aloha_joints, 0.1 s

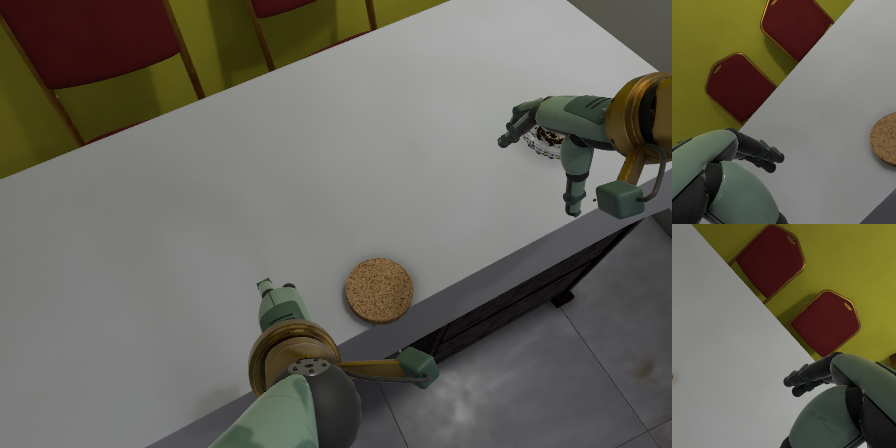R joints 153 52 41 120 -90 -58 61, 409 -201 1031, 0 0 -100, 100 0 0, 81, tips 13 -10 103, 18 89 104, 3 90 105. L joints 152 10 32 127 78 34 -69, 388 85 967, 0 0 -100, -100 0 0, 81, tips 13 10 103, 18 -89 104, 3 -90 105. Torso joints 668. Camera 245 88 1420, 47 -18 -87, -46 -89 -6
[2.653, 0.173, 0.558, 2.223, 1.360, 0.587, -1.213, 1.00, 0.013, 0.010, 0.103, 0.018, -0.089, 0.104, 0.003, -0.090, 0.105, 2.672, 0.912, 0.709, 2.097, -1.570, -1.012, 1.066, 1.00, 0.013, -0.010, 0.103, 0.018, 0.089, 0.104, 0.003, 0.090, 0.105, 0.668]

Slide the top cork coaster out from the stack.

[2.655, 0.173, 0.558, 2.225, 1.364, 0.587, -1.216, 1.00, 0.013, 0.010, 0.103, 0.018, -0.089, 0.104, 0.003, -0.090, 0.105, 2.672, 0.912, 0.709, 2.099, -1.570, -1.012, 1.068, 1.00, 0.013, -0.010, 0.103, 0.018, 0.089, 0.104, 0.003, 0.090, 0.105, 0.668]
